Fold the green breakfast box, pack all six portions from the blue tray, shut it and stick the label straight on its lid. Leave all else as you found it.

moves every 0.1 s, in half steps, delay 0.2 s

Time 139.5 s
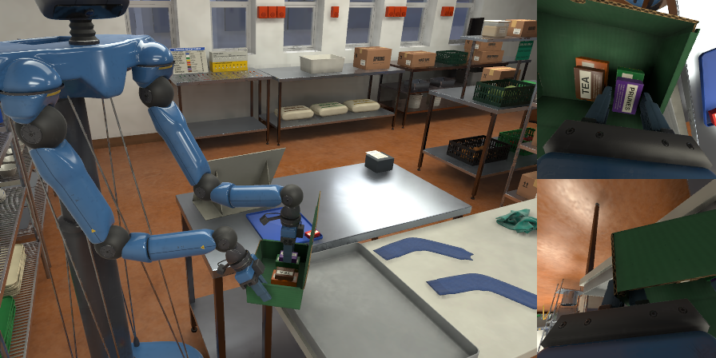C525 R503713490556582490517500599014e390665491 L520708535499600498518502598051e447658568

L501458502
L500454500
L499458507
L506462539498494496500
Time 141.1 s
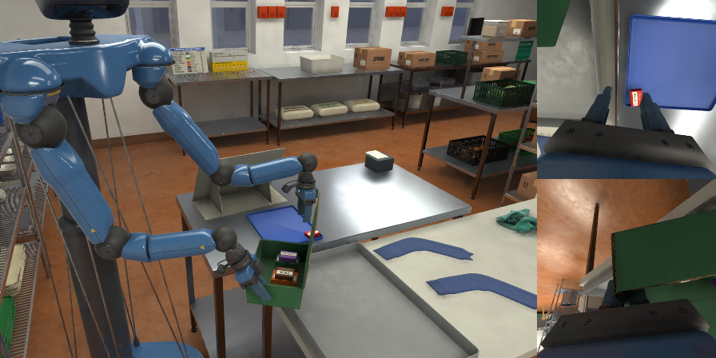C525 R503713490556582491517500599014e390665491 L539703593499600499467501595051e458653588

L533576535502476499500
L517554516501486497500
L506518504
L501502497501500497500
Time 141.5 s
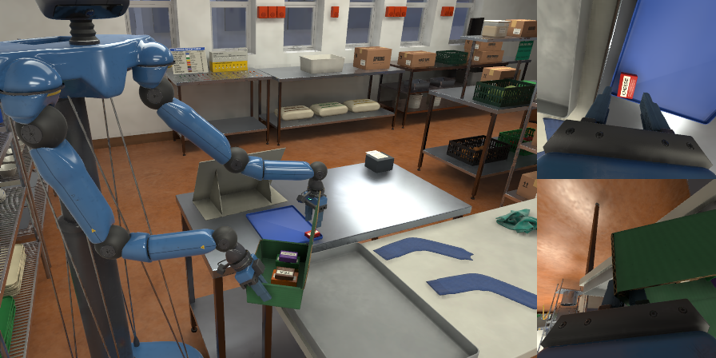C525 R503713490556582490517500599014e390665491 L548717605499600500445499583051e471642594

hold
L497500499500500500496
L499516503500502500500
L499538507500504500500
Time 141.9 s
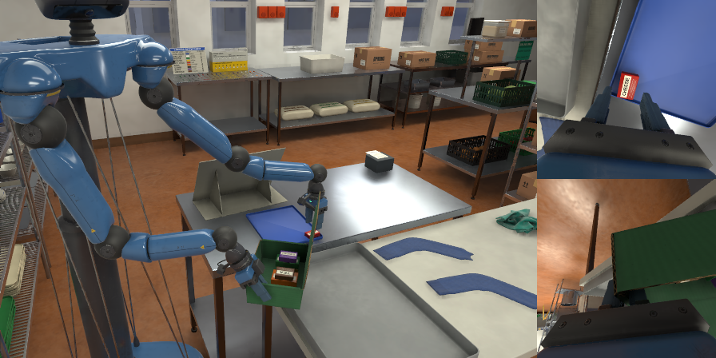C525 R503713490556582490517500599014e390665491 L549718605500600500444500583051e472641595

L499548507500504500506
L499542503
L500524500
L500508500
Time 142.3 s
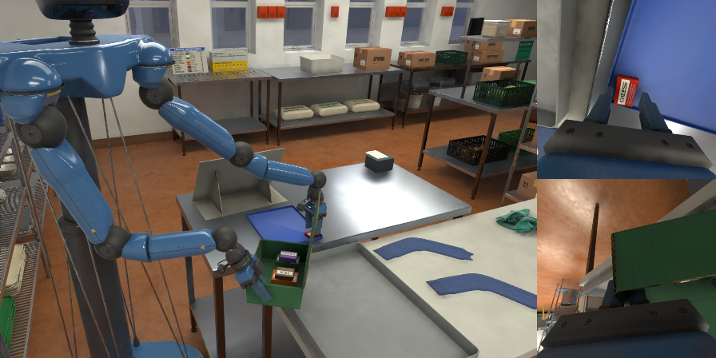C525 R503713490556582490517500599014e390665491 L549727606499600500446500584047e475637596

hold
hold
hold
hold
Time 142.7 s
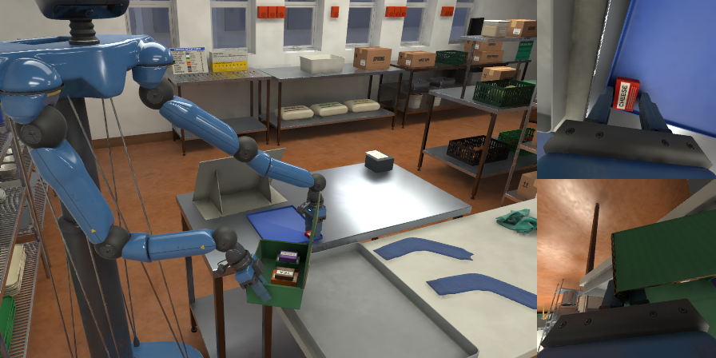C525 R503713490556582490517500599014e390665491 L549729606500600500446500584047e479632596

L499498498500500500482
hold
hold
L498498501
hold
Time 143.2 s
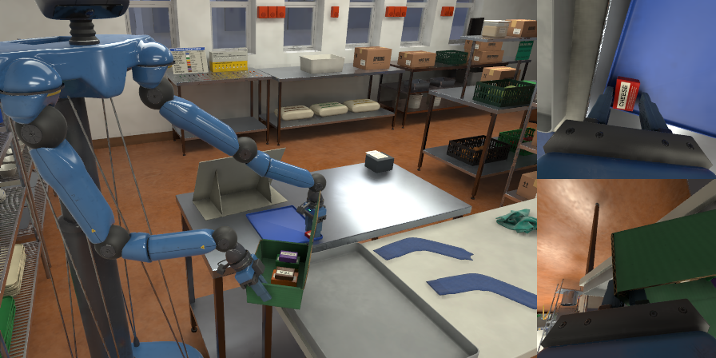C525 R503713490556582490517500599014e390665491 L549729606500600500446500584045e479633596

L498500501
L500492500
L496472497500500500493
L496454496500502500500
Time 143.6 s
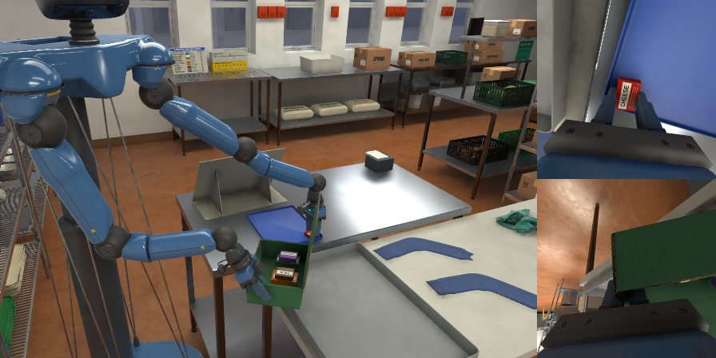C525 R503713490556582490517500599014e390665491 L549729606500600500446500584035e479633596

L494450496
L494448496500502500500
L487448487500508500500
L469444464500524500500
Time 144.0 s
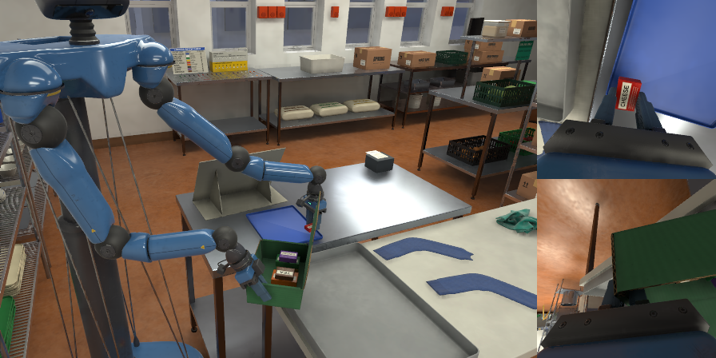C525 R503713490556582490517500599014e390665491 L548719605500600500447500584035e472641595

L450438445498536501500
L434438428498544501500
L426440416498550501500
L429450404496548502500
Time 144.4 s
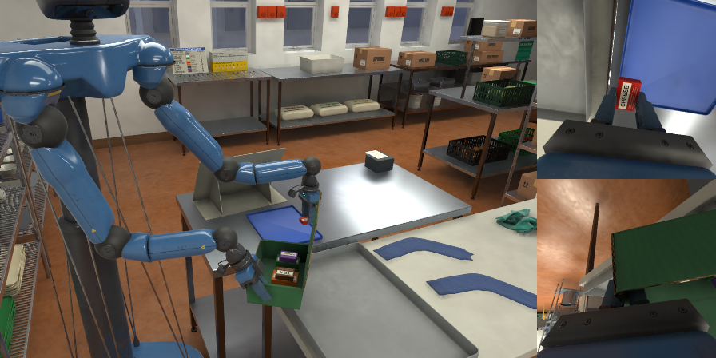C525 R503713490556582490517500599014e390665491 L540706596501600499464501593035e462651591

L441462391496540502500
L456478381498528501500
L468490375498520501500
L475496371498516501500
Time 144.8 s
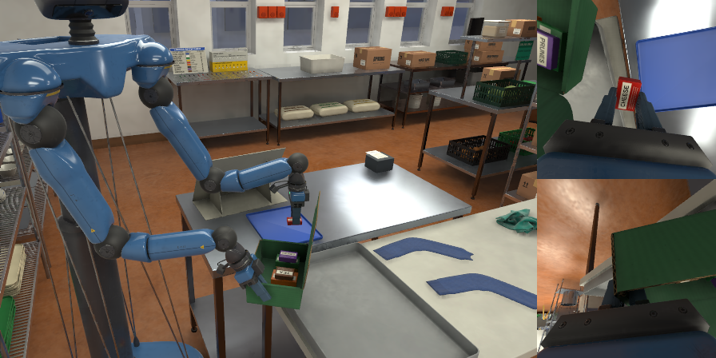C525 R503712490556582490517500599014e390665491 L526696574500600498496502600035e450658583

L477496370498514501500
L476496373498514501500
L476498373498514501500
L476504378498512501500
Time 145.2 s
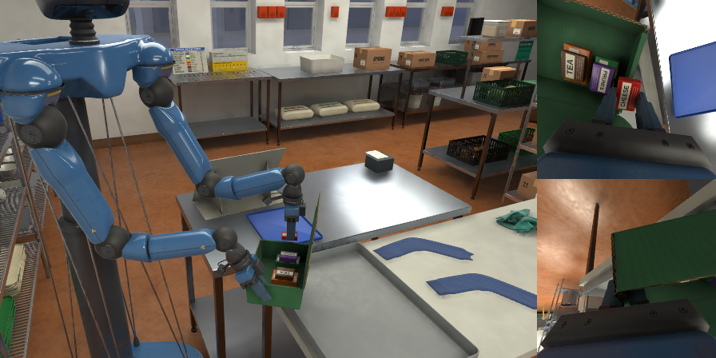C525 R503713490556582490517500599014e390665491 L521695546500600498508502600035e448659573

L478512386497510499500
L485536425497508499500
L495558471
L498558496
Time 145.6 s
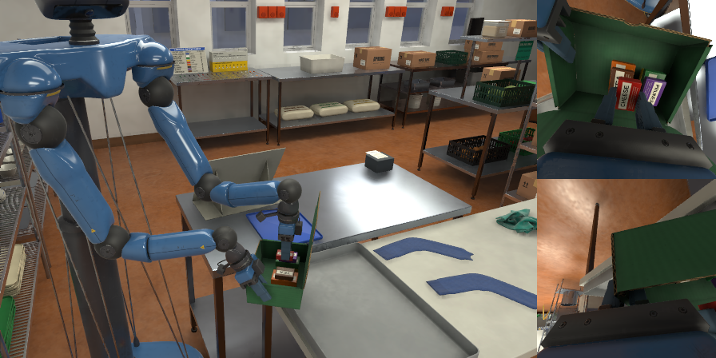C525 R503713490556582490517500599014e390665491 L517698520499600497517503599035e449655562

L499542503
L499522503
hold
hold
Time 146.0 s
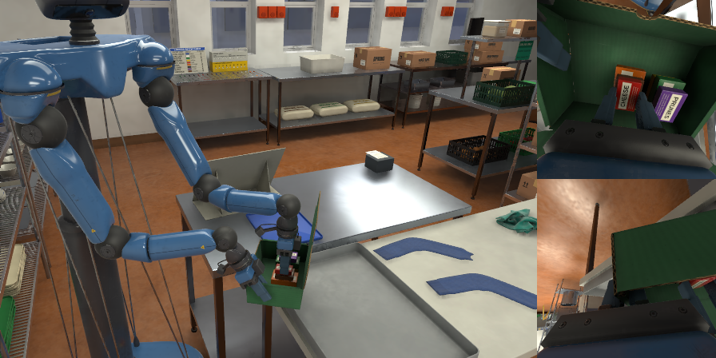C525 R503713490556582490517500599014e390665491 L516709519499600496518504598035e448656561

L497500499502500499514
L498500501502500499510
hold
hold
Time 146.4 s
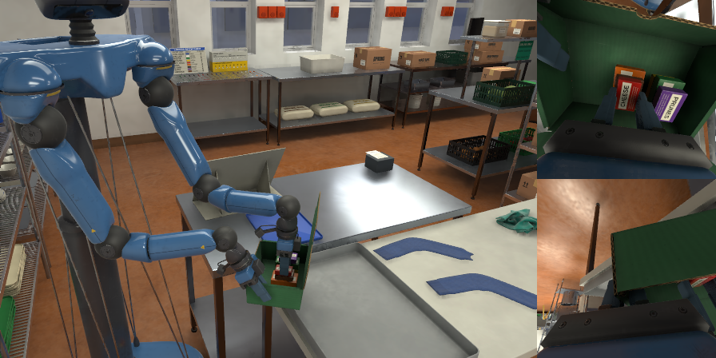C525 R503713490556582490517500599014e390665491 L516709518499600497518503598035e448656561

L500498500
L500478500
L500452500
L501446502
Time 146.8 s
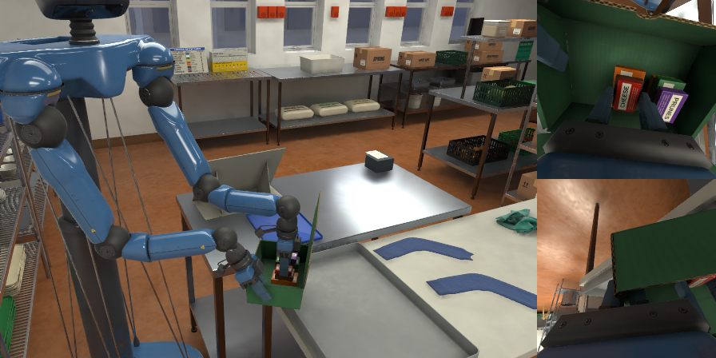C525 R503713490556582490517500599014e390665491 L516709519499600497518503598045e448656561

L498452505
L485464537498500492500
L470476578495500480500
L459494601493498468500
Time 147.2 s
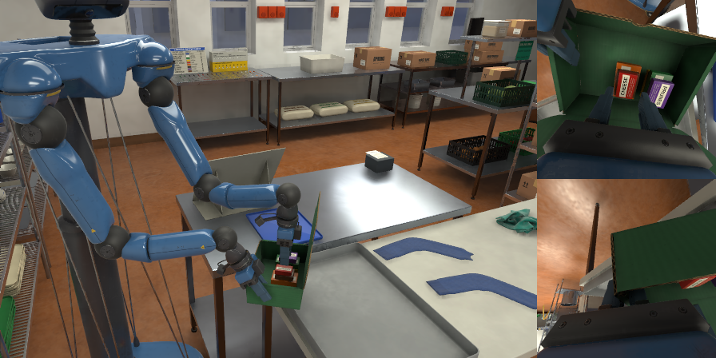C525 R503713490556582490517500599014e390665491 L516698520501600497518503598045e449655561

L457506607492498457500
L456510605491498451500
L456510600493498450500
L471506566496498466500
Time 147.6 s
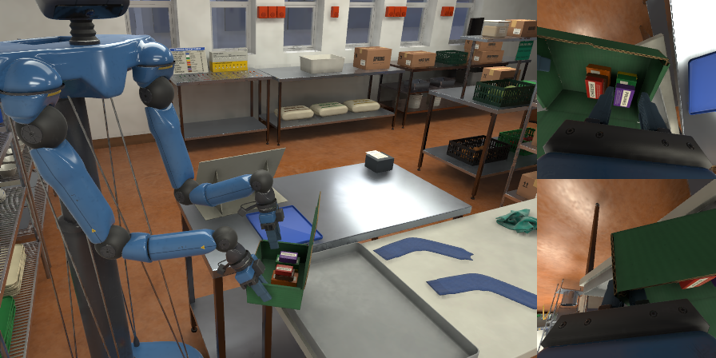C525 R503713490556582490517500599014e390665491 L508697541527596491518504598045e428667576

L488500526
hold
hold
L502502499
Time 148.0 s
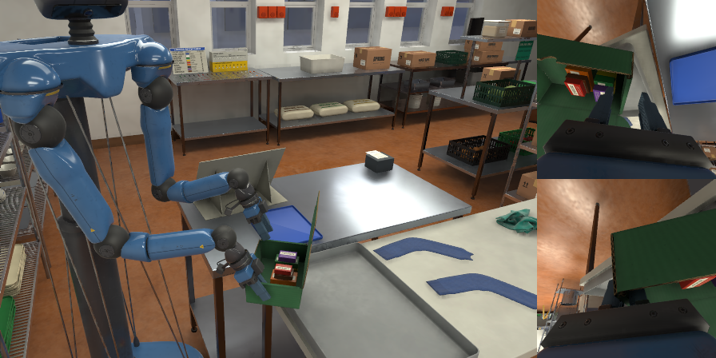C525 R502712490556582490517500599014e390665491 L502698553546588489518504598045e405670586

hold
L496498502
hold
hold
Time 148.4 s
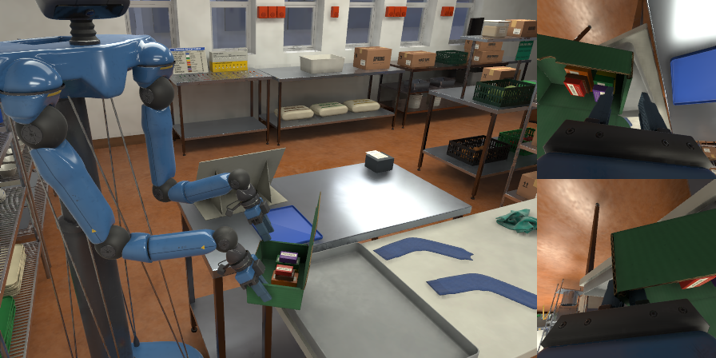C525 R503713490556582490517500599014e390665491 L503698553545588489517503598045e405670586

L498500501
hold
hold
L507526496500498500483
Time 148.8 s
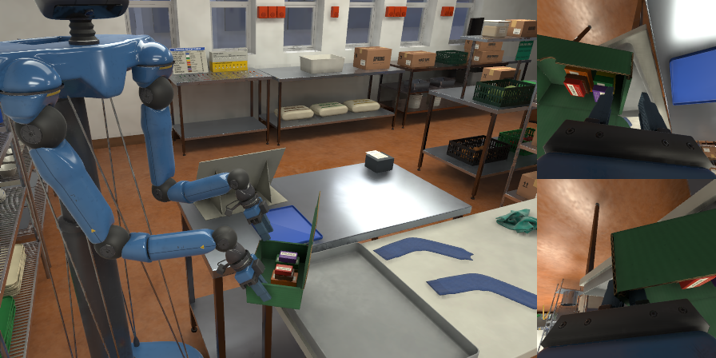C525 R503713490556582490517500599014e390665491 L503698553545588489517503598045e405670587

L515552490502496499500
L520554490502496499500
L521548494
L522546495
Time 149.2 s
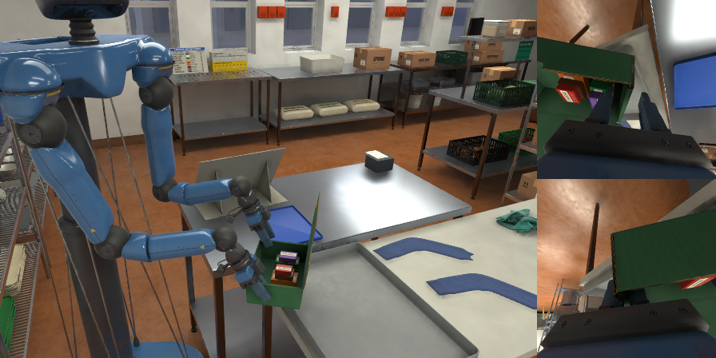C525 R503712490556582490517500599014e390665491 L505706552546588491516503599045e405670586

L521542496
L513526498
hold
hold
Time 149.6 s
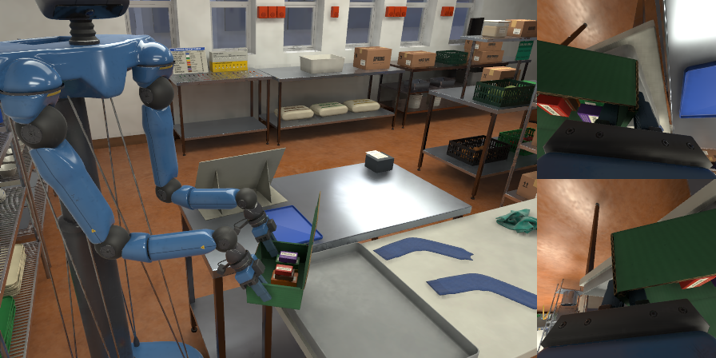C525 R503713490556582490517500599014e390665491 L510715551546589491515503599028e408670585

hold
hold
hold
hold
L502498499
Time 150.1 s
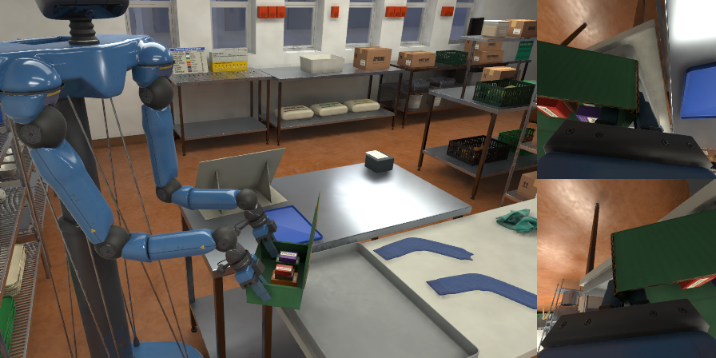C525 R503713490556582490517500599014e390665491 L510716551546588491515503599028e409670585

hold
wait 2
L497500499500500500472
hold
hold
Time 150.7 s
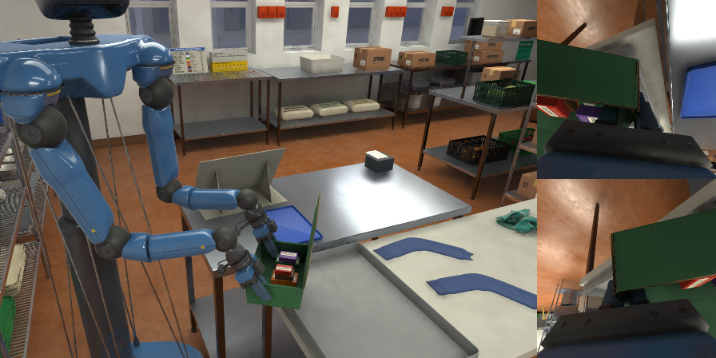C525 R503713490556582490517500599014e390665491 L510716551546588491515503599028e409670585

L500498500
hold
hold
hold
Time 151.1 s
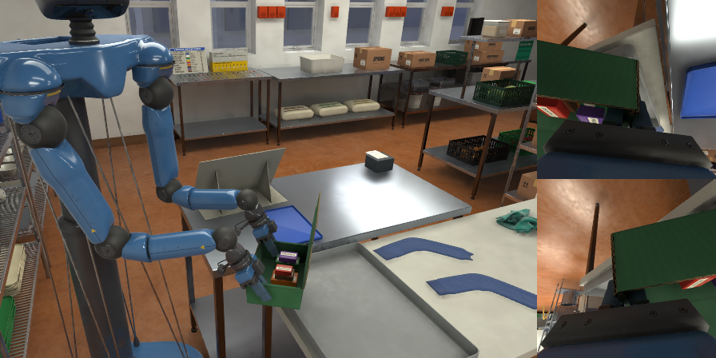C525 R503713490556582490517500599014e390665491 L510716551546588491515503599014e409670585

hold
R494496501504502498500 L495498498500500500500
R481496498 L488496495500502500500
R470494495505504497500 L479496490500504500500
R462494492505506497500 L473494487500504500500
R453492490503506496500 L466492486500506500500
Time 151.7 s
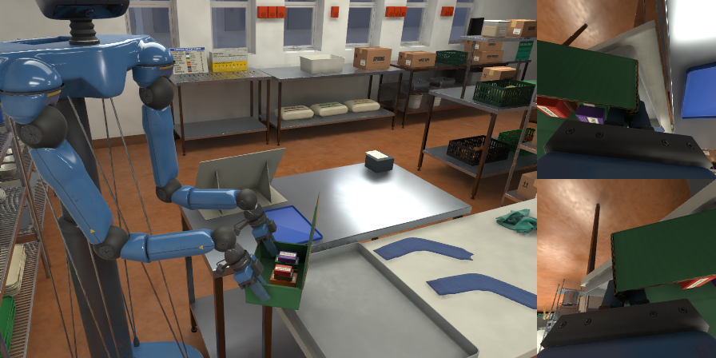C525 R501712490556582490518500598014e389665490 L509715550546588490516503599013e408670585

R442492487504508498500 L457492481500508500500
R435492486504510498500 L453492479500508500500
R432492485505510497500 L453490477500508500500
R432492485505510497500 L453490477500508500500
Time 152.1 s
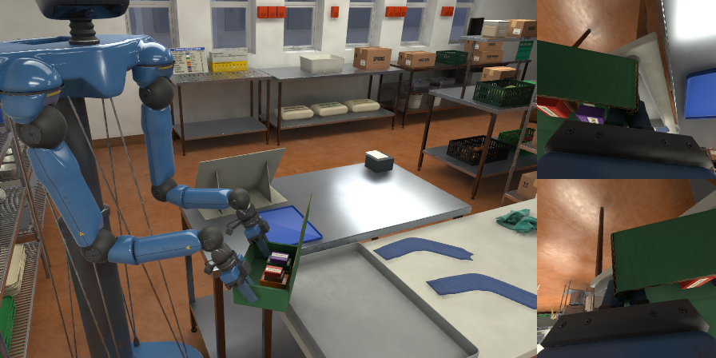C525 R491711487555582488523499597014e379668490 L502714547545588488521502598013e403670587

R433492487504510498500 L453490477500508500500
R433492487504510498500 L453492477500508500500
R432492485504510498500 L453492477500510500500
R435492486504510498500 L453492477500508500500
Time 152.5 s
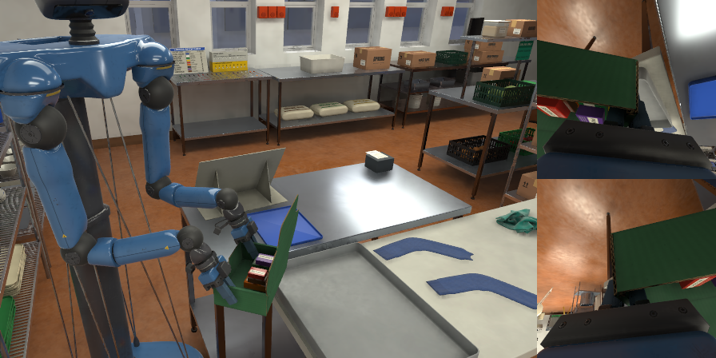C525 R476710483555582484530498595014e365670489 L492712542545588486528501596013e397669591

R435492486503510496500 L452490475500508500500
R433492487503510496500 L453490474500510500500
R433492487504510498500 L453490474500510500500
R440492488504508498500 L455492478500508500500
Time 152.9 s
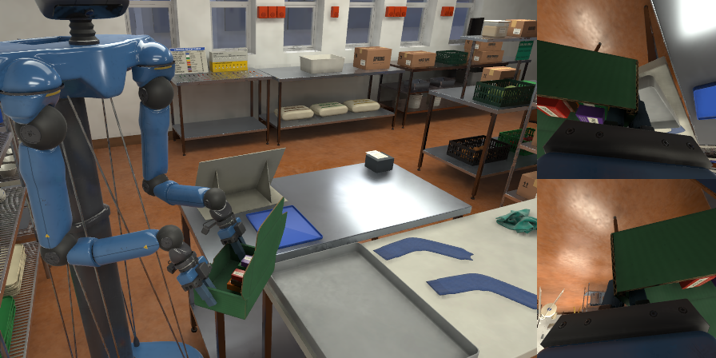C525 R462709479554582481537498593014e351669488 L481710537544588483535500594013e393668596

R447492489504508498500 L461492480500506500500
R458494492503506496500 L471494483500506500500
R471496497503506496500 L480496488
R484496499 L487498493
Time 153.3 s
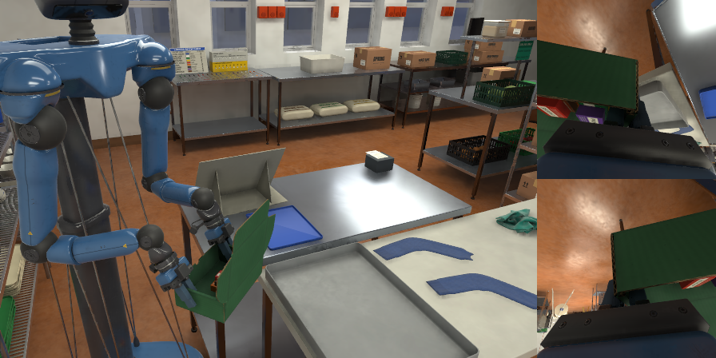C525 R448707476552582478543497590014e338667489 L471708532543588481541500591013e392668601

L496498496498500501500
hold
hold
hold
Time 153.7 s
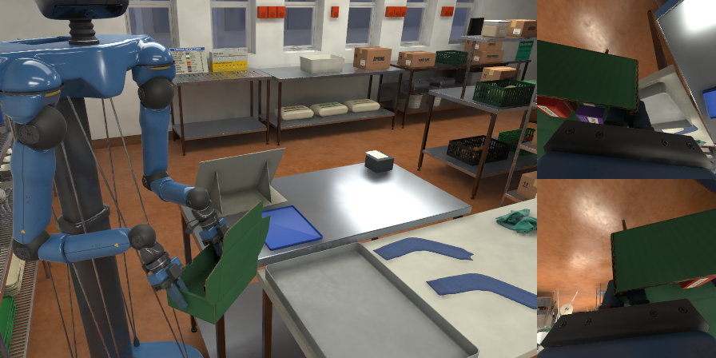C525 R444707475552582477545497589014e333666489 L468708531542588480543500590013e392667602

hold
B497501499
B494503498
B490505496
B487506495
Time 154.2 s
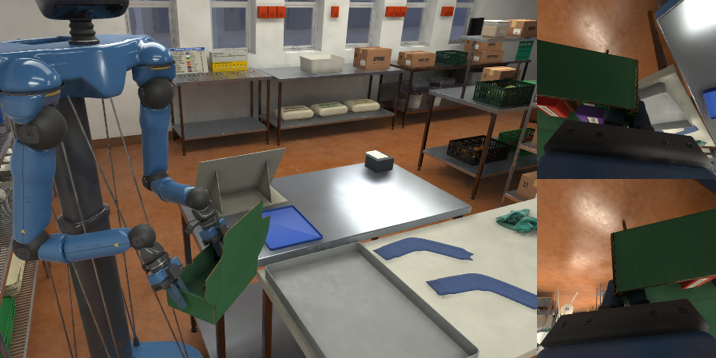C525 R443707475552582477545497589014e333666489 L468708531542589480544500590013e392667602

B484507494
B481509493
B478510492
B475511490
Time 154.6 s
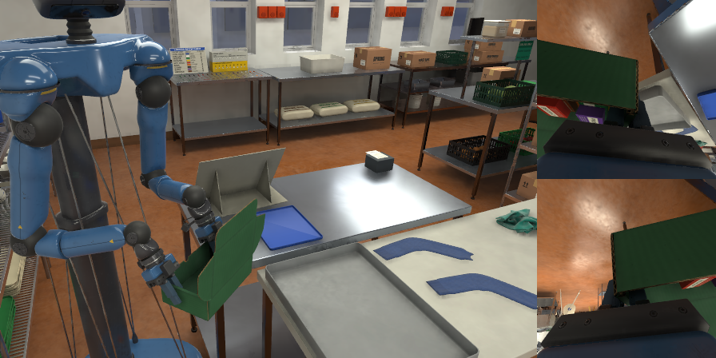C525 R438707479552582476547497588014e328666494 L463708534542588479545500589013e389667607

B472513489
B469515488
B467516487
B464517487
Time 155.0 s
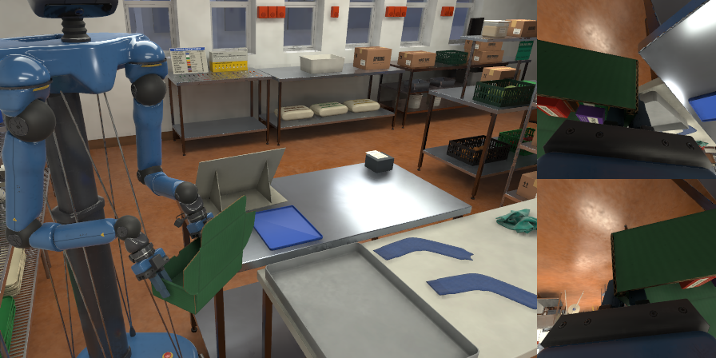C525 R427707487551582474549497587014e319666505 L455708541541589478548500588013e383667615

B461518486
B459519484
B457520483
B455521483
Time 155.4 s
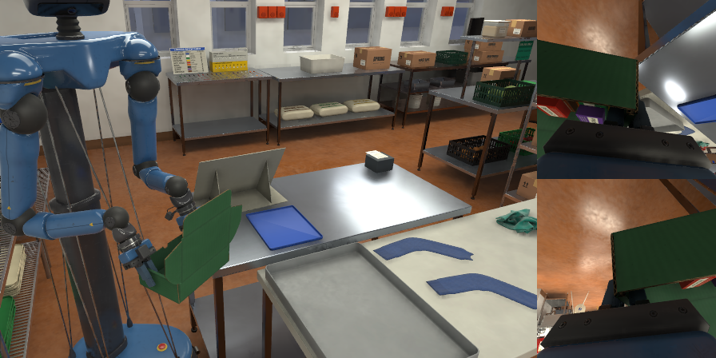C525 R413707498550582472553497585014e307666520 L443708552540588476552500586013e375667628

B453522482
B451524481
B450524481
B448525480
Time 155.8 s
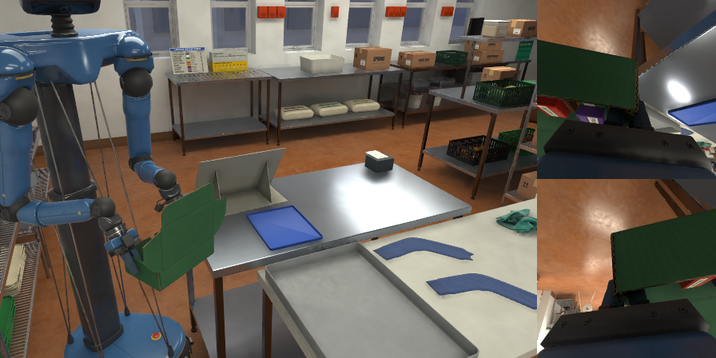C525 R396707513548582469558497582014e291666541 L429708565539588474556500583013e365667645

B447525479
B445526479
B444526479
B444527478
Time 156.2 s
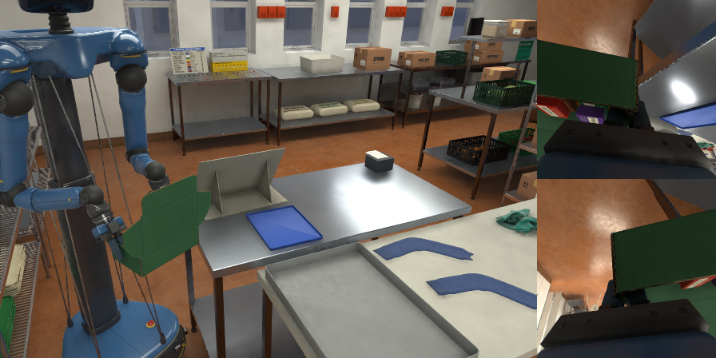C525 R378707532546582466563497578014e275666565 L414708581537588471562500579013e356667665

B444527478
B443528478
B442528478
L500500500 B442528478
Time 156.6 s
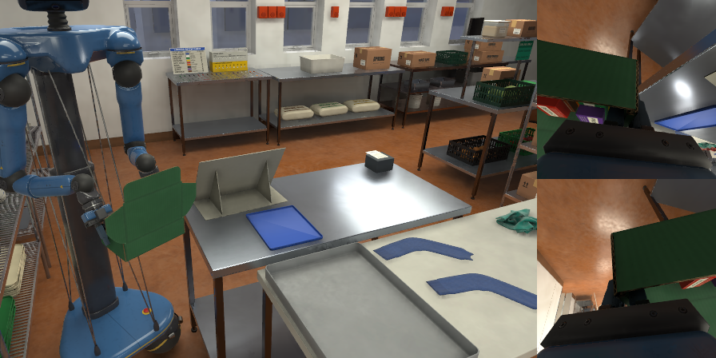C525 R360707553544582463568497573014e260666593 L399708600535588469567500575013e346667687

B442527478
B443527478
B443527478
B443527478
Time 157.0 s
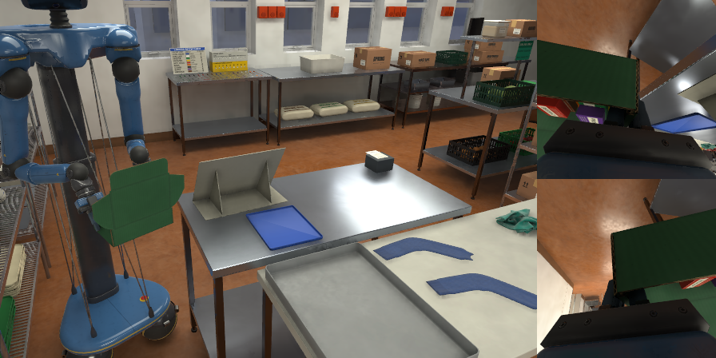C525 R343707576541582460573497569014e245666623 L385708620533588467572500570013e338667710

B444527479
B446526479
B447526480
R503498501503500496500 B448525480
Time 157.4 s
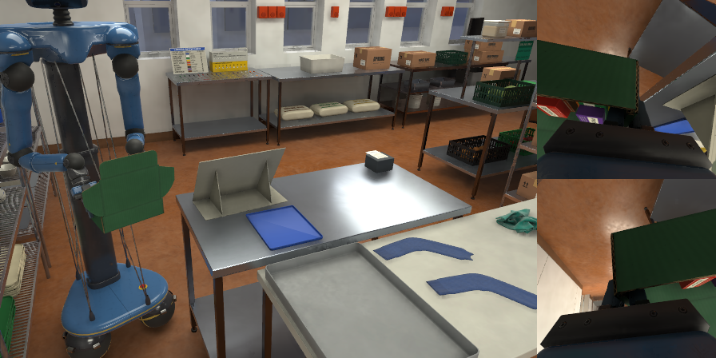C525 R327707599538582458577497564014e234666653 L373708640530588465576500565013e332667734

B449524480
B451523481
B453522482
B455521483
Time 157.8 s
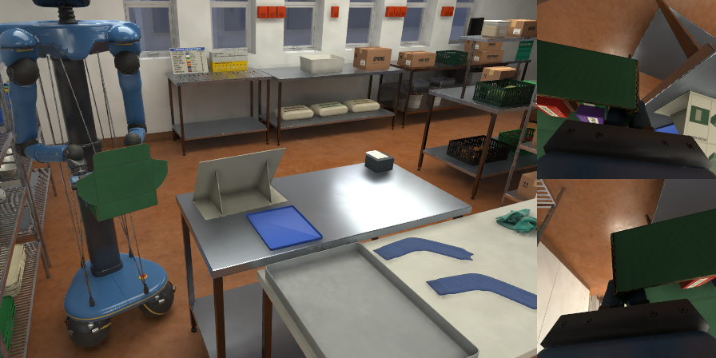C525 R315707622536582456581497559014e225666681 L363708660528589463580500560013e328667756

B457520484
B459520484
B461518485
B464517486
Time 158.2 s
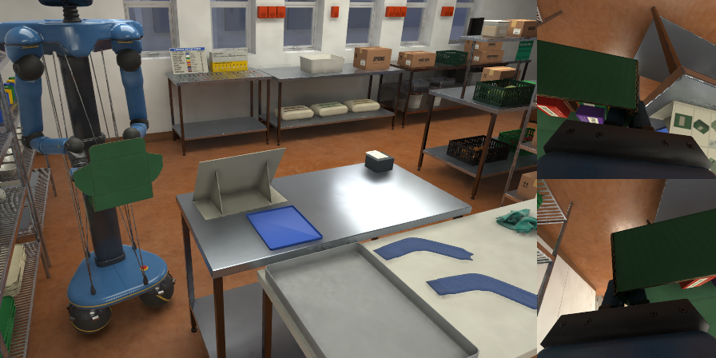C525 R305707641533582454584497554014e218666706 L355708677526588461583500556013e326667775

B466516487
B469515488
B472513490
B475511491
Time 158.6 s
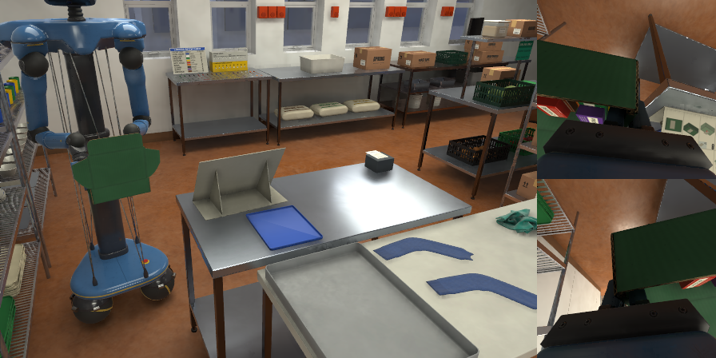C525 R298707657531582452586497551014e214666727 L349708691524588460585500552013e324667791

B478510491
B481509492
B484507494
R504498500501500497500 B487506495
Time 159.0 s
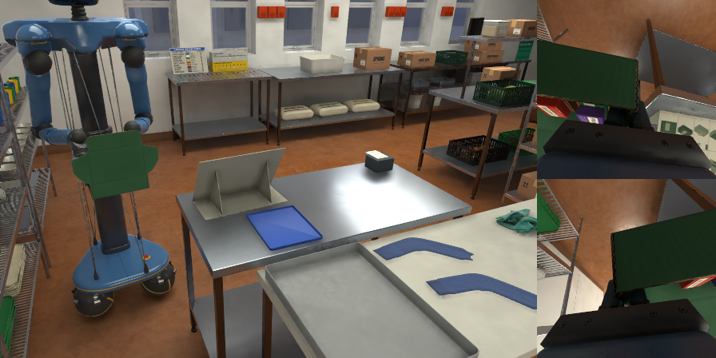C525 R294707668530582451588497548014e212666741 L346708700523588460587500550013e324667801

B490505496
B493503498
hold
B500501500
